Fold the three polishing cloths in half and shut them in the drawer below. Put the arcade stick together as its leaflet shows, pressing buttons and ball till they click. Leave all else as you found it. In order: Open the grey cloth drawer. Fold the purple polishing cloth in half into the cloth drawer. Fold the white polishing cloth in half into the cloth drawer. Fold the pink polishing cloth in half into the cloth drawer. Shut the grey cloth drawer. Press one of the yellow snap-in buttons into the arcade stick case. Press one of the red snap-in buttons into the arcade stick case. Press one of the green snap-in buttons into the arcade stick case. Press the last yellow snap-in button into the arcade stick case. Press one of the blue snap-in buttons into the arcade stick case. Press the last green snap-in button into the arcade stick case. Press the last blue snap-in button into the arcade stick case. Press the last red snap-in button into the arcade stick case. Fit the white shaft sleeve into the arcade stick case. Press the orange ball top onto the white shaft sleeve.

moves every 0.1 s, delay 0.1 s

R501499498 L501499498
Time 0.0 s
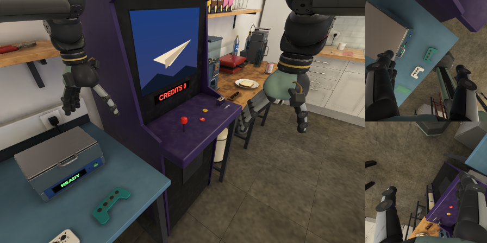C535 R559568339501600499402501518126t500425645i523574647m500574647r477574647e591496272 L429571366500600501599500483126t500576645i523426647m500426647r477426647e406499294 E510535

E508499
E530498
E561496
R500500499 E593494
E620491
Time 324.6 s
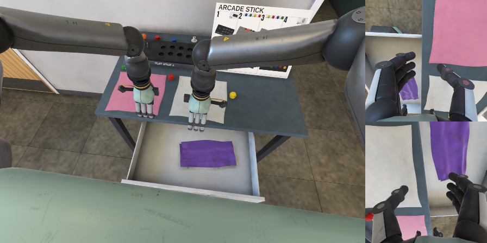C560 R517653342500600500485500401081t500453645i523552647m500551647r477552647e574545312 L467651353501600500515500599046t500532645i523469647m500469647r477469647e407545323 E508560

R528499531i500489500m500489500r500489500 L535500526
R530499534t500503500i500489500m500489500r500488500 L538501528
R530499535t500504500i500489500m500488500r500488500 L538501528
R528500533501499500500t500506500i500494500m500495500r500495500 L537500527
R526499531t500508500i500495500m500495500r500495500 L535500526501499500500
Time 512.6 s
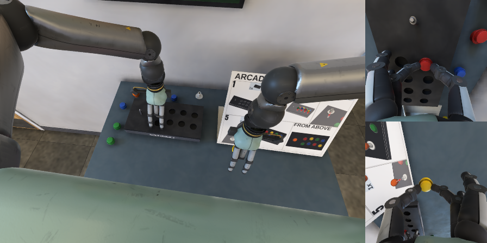C560 R548643303500600500485500401018t500481645i523578645m500517646r477578645e614541293 L476654353500600501515499599018t500517644i523422645m500482646r477422645e417546327 E508560

L499500499
L499499499
L499497499
hold
hold
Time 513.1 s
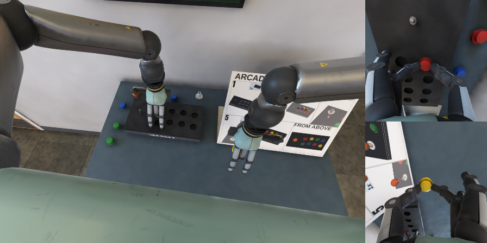C560 R548643303500600500485500401018t500481645i523578645m500517646r477578645e614541293 L476653352500600500515500599018t500518645i523422645m500482646r477422645e417546327 E508560

Lt500491497m500516494
Lt500497499m500505498
Lt500500499m500499500
L500498499t500500499
Lt500500499m500499500
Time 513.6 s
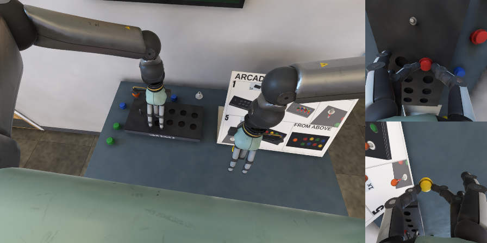C560 R548643303500600500485500401018t500481645i523578645m500517646r477578645e614541293 L476653352500600501515499599021t500519645i523422645m500480646r477422645e416546327 E508560

Lt500501500m500499500
Lt500503500m500497500
Lt500509500i500492496m500494500r500492496
Lt500508500i500486492r500485491
Li500486492r500484490
Li500487491r500485490
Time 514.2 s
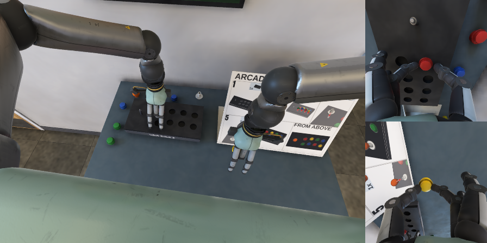C560 R548643303500600500485500401018t500481645i523578645m500517646r477578645e614541293 L476653352500600501515499599034t500527645i523413641m500475646r477413640e416545327 E508560

Li500488491r500489492
Li500490492
Lr500496496
Lr500497498
L500496499
